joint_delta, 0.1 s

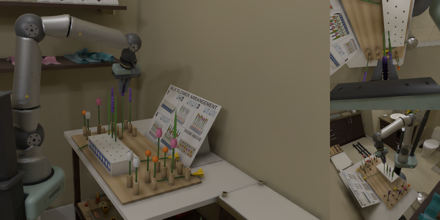R joints 32 0 -18 104 22 79 -100, 352 -250 315, 27 26 -93, -70 72 -1, 12. Torso joints 490. Camera -920 -733 670, 93 21 -31, 24 -97 4

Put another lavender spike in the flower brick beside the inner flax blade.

R512474486536487500475498
